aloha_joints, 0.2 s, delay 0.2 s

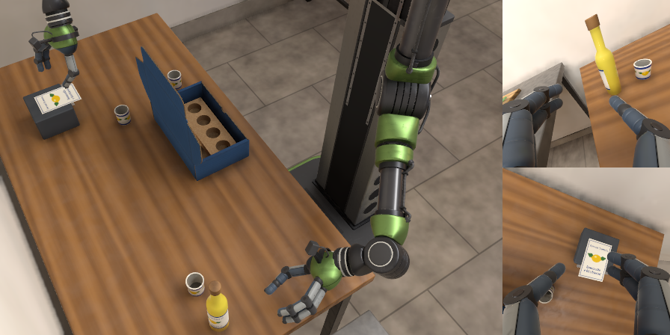R joints 21 34 60 32 -100 42, 693 -382 201, 39 -7 -92, 35 -91 22, 61, tips 0 -40 146, 12 39 147, -12 39 147. L joints 48 0 72 60 -82 -30, 520 416 116, 96 -4 -27, -17 -86 -49, 68, tips 0 43 146, 12 -42 147, -12 -42 147. Torso joints 787. Base. Camera 787 717 1099, -33 -51 -80, -85 53 1
[0.845, 0.004, 1.252, 1.042, -1.424, -0.515, 0.54, 0.000, 0.043, 0.146, 0.012, -0.042, 0.147, -0.012, -0.042, 0.147, 0.366, 0.593, 1.042, 0.559, -1.742, 0.741, 0.48, 0.000, -0.040, 0.146, 0.012, 0.039, 0.147, -0.012, 0.039, 0.147, 0.787, 0.000, 0.000, 0.000]

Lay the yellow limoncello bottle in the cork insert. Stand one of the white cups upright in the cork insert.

[0.650, -0.085, 1.286, 1.343, -1.175, -0.237, 0.54, 0.000, 0.043, 0.146, 0.012, -0.042, 0.147, -0.012, -0.042, 0.147, 0.348, 0.466, 1.124, 0.636, -1.690, 1.125, 0.49, 0.000, -0.041, 0.146, 0.012, 0.039, 0.147, -0.012, 0.039, 0.147, 0.787, 0.000, 0.000, 0.000]
